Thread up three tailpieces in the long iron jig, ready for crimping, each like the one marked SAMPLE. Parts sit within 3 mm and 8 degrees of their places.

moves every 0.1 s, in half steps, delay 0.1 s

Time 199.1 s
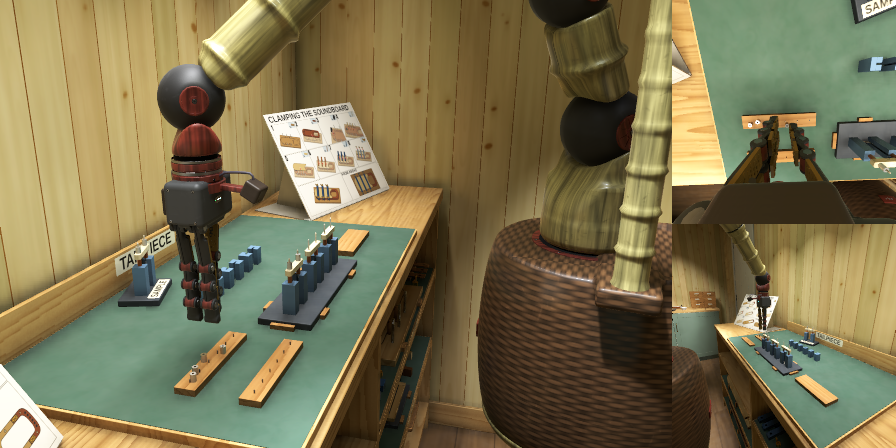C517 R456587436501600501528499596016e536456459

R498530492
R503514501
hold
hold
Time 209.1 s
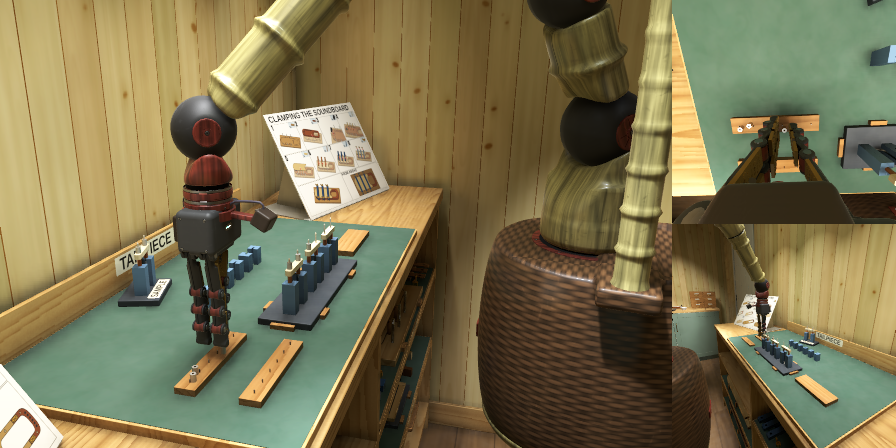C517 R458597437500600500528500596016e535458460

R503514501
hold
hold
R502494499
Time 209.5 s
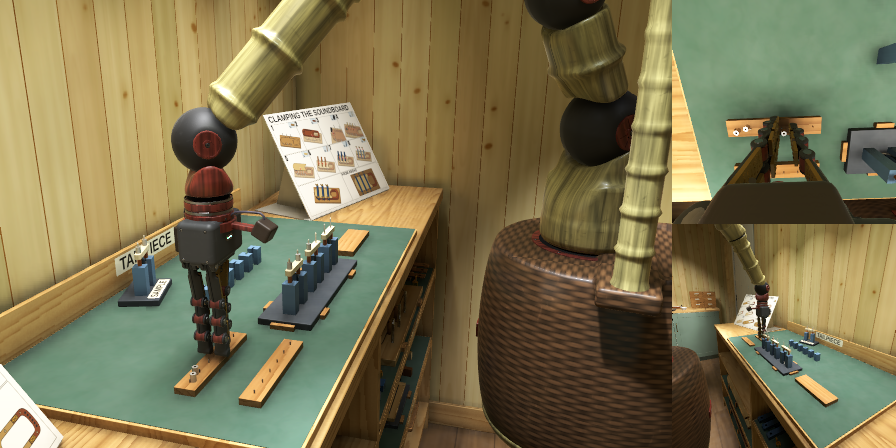C517 R458600437500600500528500596016e534460459

R504496499500500500484
hold
R503498501
hold
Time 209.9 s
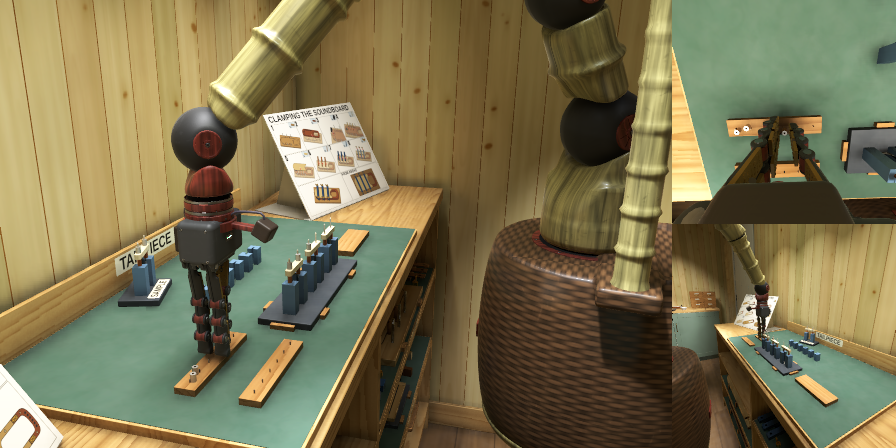C517 R458600437500600500528500596016e534460459

hold
hold
hold
hold
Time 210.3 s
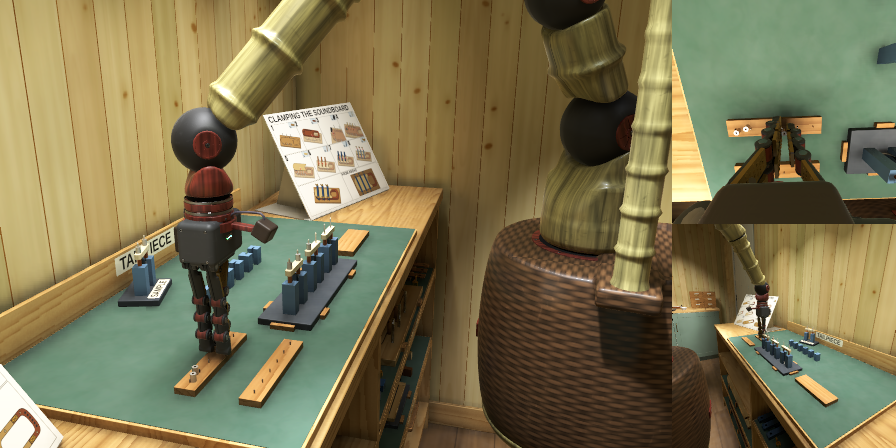C517 R458600437500600500528500596007e534460459

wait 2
R503478501
R503456503
R509428516
R521414533
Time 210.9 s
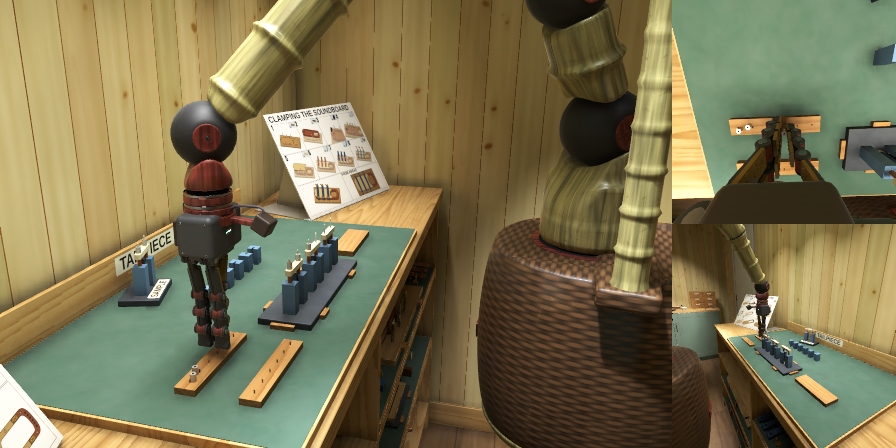C517 R458597437500600500528500596007e536458460

R531410557
R540420577
R547438592
R550452600
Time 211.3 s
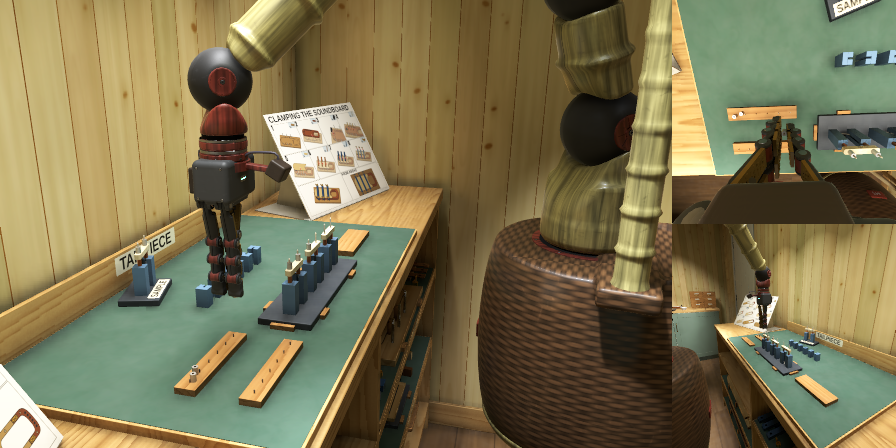C517 R463581447499600500528501596007e546447467

R553464605
R554468607
R556474608
R556478608
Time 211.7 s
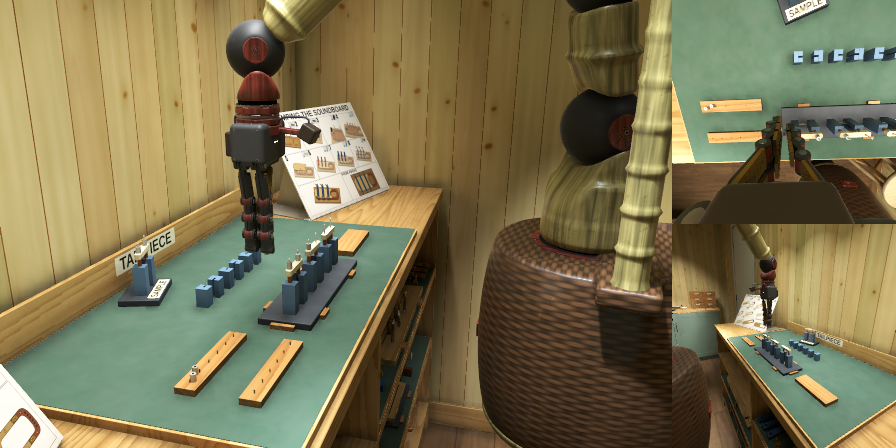C517 R473573468499600499529501596007e558440476

R557484610
R555488608
R549498598
R541506581
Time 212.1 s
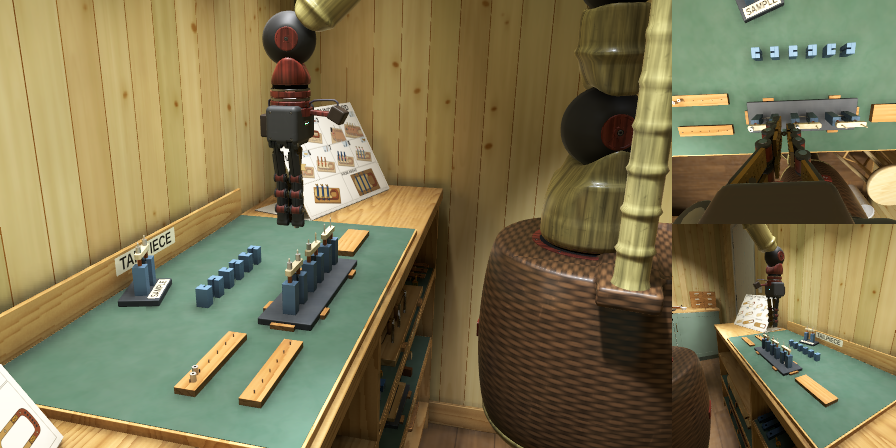C517 R484569489500600499528501596007e567435484

R528516554
R516520529
R508516510
hold
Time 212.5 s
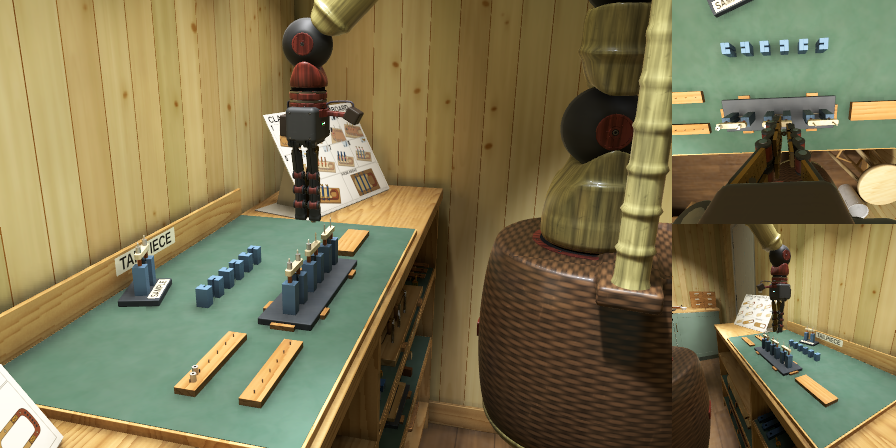C517 R490572501500600500528500596007e569435488

hold
hold
hold
hold
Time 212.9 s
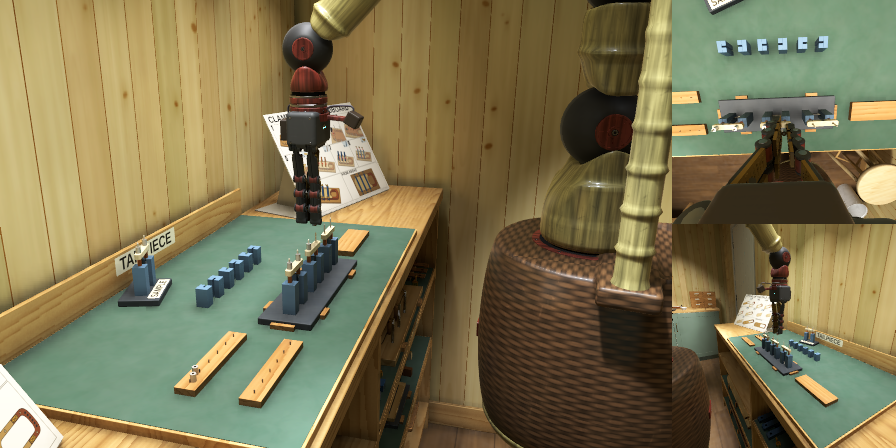C517 R490573501500600500528500596007e569435488

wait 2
R505498503
R505502503
R507508502
R505510503
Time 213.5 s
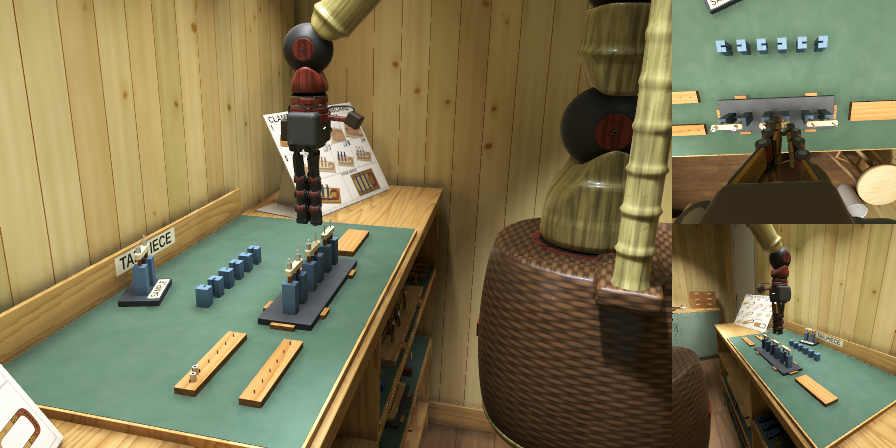C517 R490573502500600500528500596007e569436488

R504510501
R503508501
R503508501
R503508501
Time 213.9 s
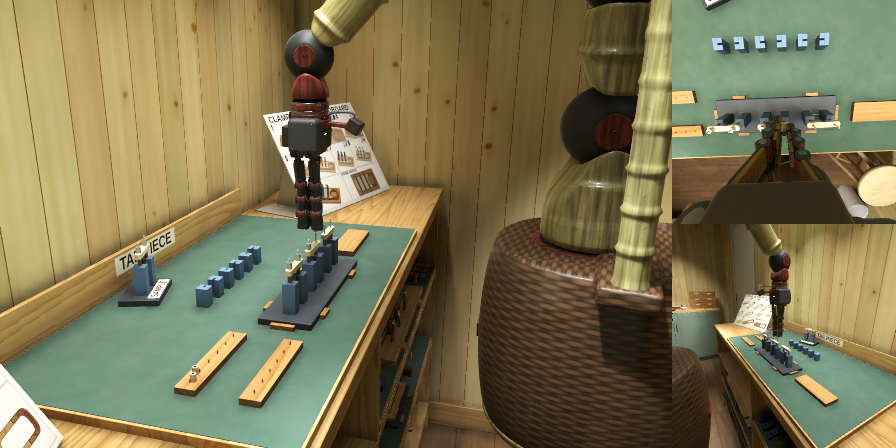C517 R490576502500600500528500596007e567436488

R503508501
R503510501
R504510501
R504510501
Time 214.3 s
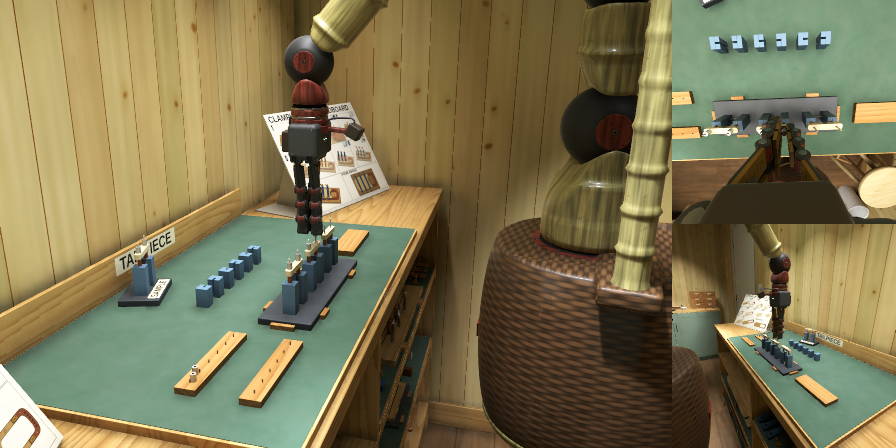C517 R490578502500600500528500596007e566437488

R504508501
R503506501
R503502501501500502510
R502498499501500502509
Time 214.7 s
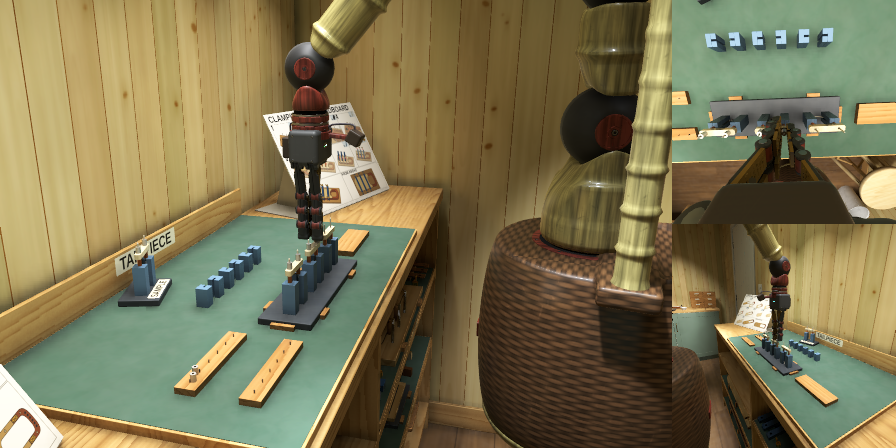C517 R490581502500600500528500596007e565438489

R502496499
hold
hold
hold
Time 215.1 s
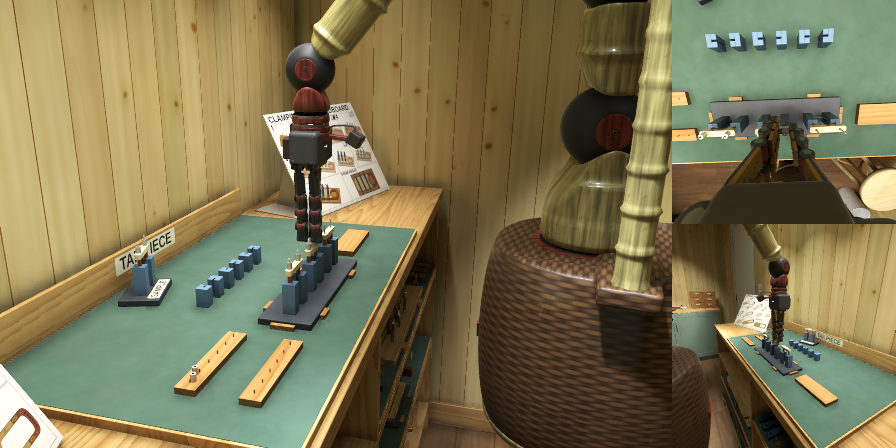C517 R490581502500600500528500596016e565438489

hold
hold
R504480501
R501464497500498500500
R493450477500488500500
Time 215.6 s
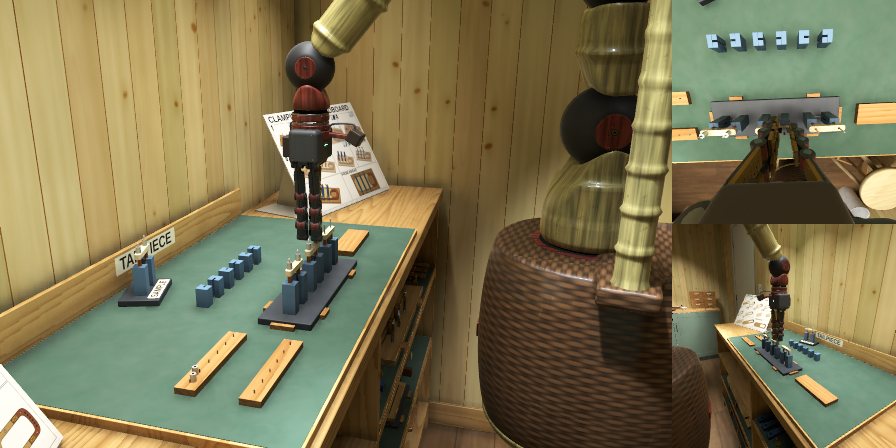C517 R490579502500600500528500596016e565438488

R481450449500478500500
R466462421500472500500
R458480404500470500500
R454498397497470499500
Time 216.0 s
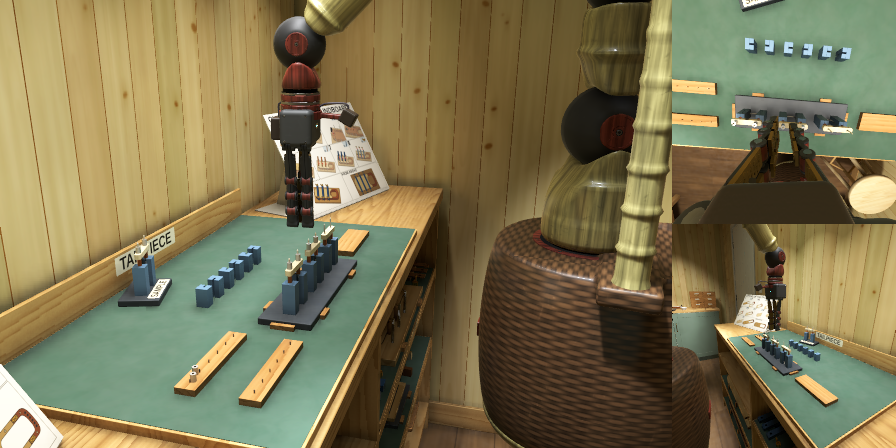C517 R485571490500600501514499599016e568435485

R453506395498472501500
R454510397498472501500
R457514396498472501500
R457518396498470501500
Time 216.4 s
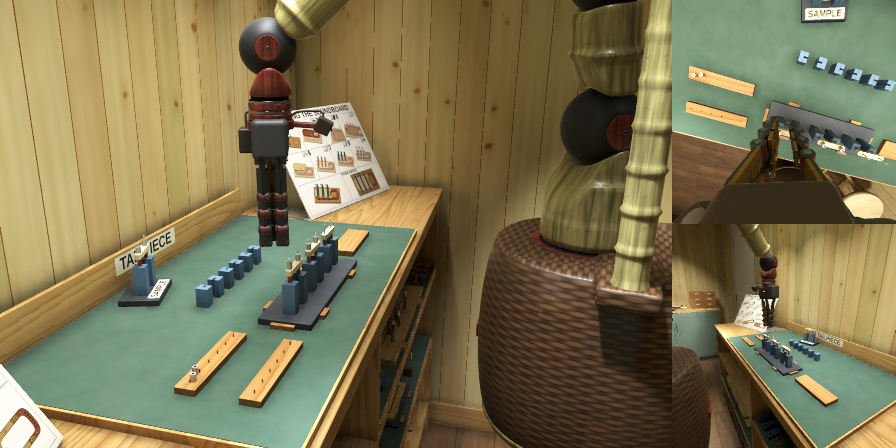C517 R475573469500600501493499600016e560439477

R456520397498470501500
R454522399499470503500
R454524399497472503500
R456528399496472501500
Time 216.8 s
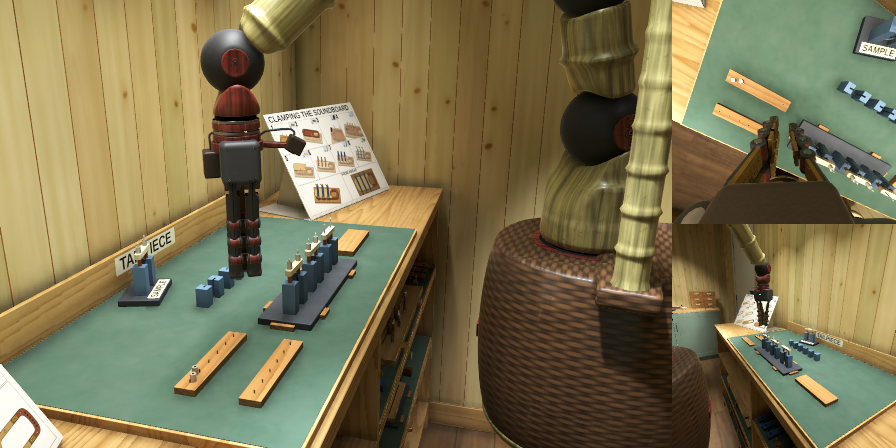C517 R466577448500600501473499596016e550445468

R457530401498472501500
R458536404498470501500
R461542407499470503500
R469548426499472503500
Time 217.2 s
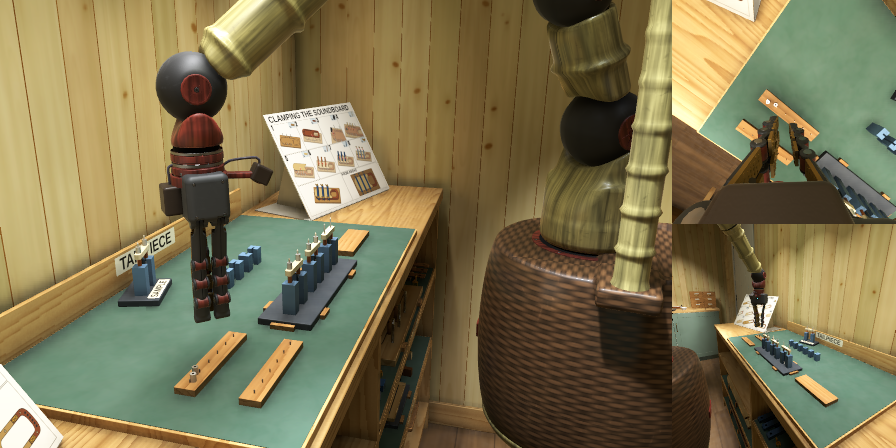C517 R456585427501600501454500589016e540454458

R481552447498472501500
R489546474498472501500
R498534492498474501500
R503516501497482503500
